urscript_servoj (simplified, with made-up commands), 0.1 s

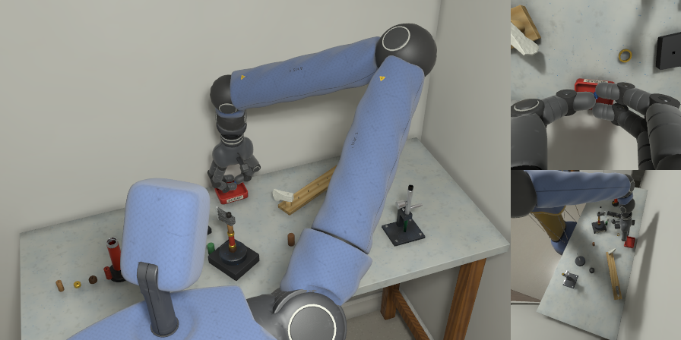R joints -44 138 42 117 -60 14 65, 728 -297 82, 17 0 -99, -6 100 -1, 0, tips 0 -12 158, 15 9 160, -15 6 159. Torso joints 542. Base. Camera -548 7 1211, 74 -21 -64, -32 -95 -5
servoj([-0.7636, 2.4161, 0.7396, 2.0465, -1.0409, 0.2403, 1.1317])
rq_move(255)
set_thumb([0.000, -0.012, 0.158])
set_index([0.015, 0.009, 0.160])
set_middle([-0.015, 0.006, 0.159])
set_torso([0.542])
set_base([0.000, 0.000, 0.0000])

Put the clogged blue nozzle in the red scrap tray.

servoj([-0.7686, 2.4068, 0.7416, 2.0484, -1.0277, 0.2106, 1.1664])
set_thumb([0.000, -0.011, 0.157])
set_index([0.015, 0.005, 0.158])
set_middle([-0.015, 0.007, 0.159])
